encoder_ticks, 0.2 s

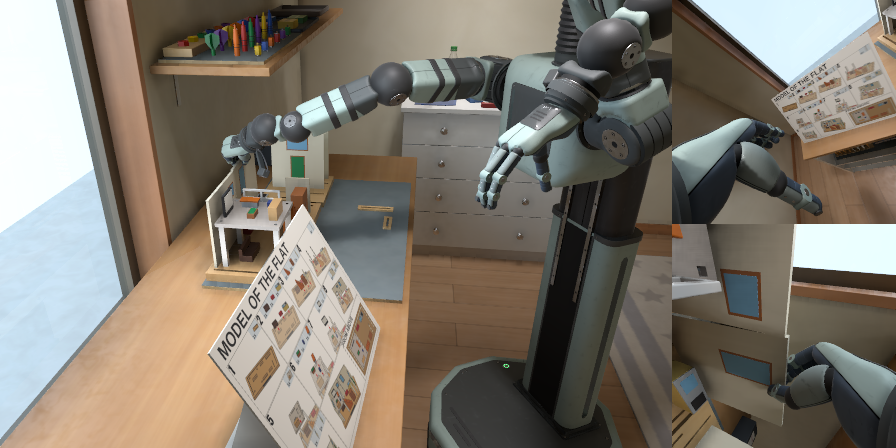R joints 99 -11 -37 48 25 -37 4, 661 -421 958, -30 -66 -69, 88 -46 6, 2, tips 12 31 104, 20 45 105, 5 46 105, -8 36 47. L joints 157 -15 -66 114 -64 -20 -7, 434 357 1160, 0 0 -100, -100 0 0, 81, tips 13 10 103, 18 -89 104, 3 -89 105, -11 -90 102. Torso joints 726. Base. Camera 882 907 1458, -30 -84 -46, -94 34 -1
3177,1920,1630,2591,2328,1631,2099,2,12,31,104,20,45,105,5,46,105,-8,36,47,3830,1876,1296,3345,1317,1823,1965,81,13,10,103,18,-89,104,3,-89,105,-11,-90,102,726,0,0,2048

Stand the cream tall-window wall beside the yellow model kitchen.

3169,1920,1626,2595,2332,1640,2101,0,13,38,101,19,41,103,5,43,103,-8,36,47,3830,1876,1296,3345,1317,1823,1965,81,13,10,103,18,-89,104,3,-89,105,-11,-90,102,726,0,0,2048
